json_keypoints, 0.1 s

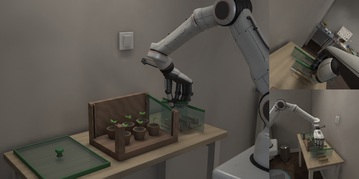R 655 -219 128, 1 0 -100, -9 -100 0, 3, tips 21 52 177, 30 76 179, 6 77 178, -18 75 173, -39 77 155. Base. Camera -300 971 575, 70 -67 -24, -69 -72 0
{"arm": {"points": [654.0, -219.3, 248.3, 656.0, -207.8, 128.3, 653.9, -230.9, 128.3], "thumb": [21.4, 52.0, 177.4], "index": [29.7, 76.4, 178.6], "middle": [5.8, 76.6, 178.5], "ring": [-17.9, 74.9, 173.3], "little": [-39.3, 77.3, 154.8]}, "base": [0.0, 0.0, 0.000]}

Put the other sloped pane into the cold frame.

{"arm": {"points": [654.1, -218.9, 248.1, 655.9, -209.1, 128.1, 654.1, -229.0, 128.1], "thumb": [23.4, 69.6, 171.3], "index": [29.6, 68.7, 175.7], "middle": [5.8, 75.0, 176.5], "ring": [-17.7, 72.5, 172.3], "little": [-39.1, 74.6, 154.7]}, "base": [-0.1, -0.1, 0.000]}
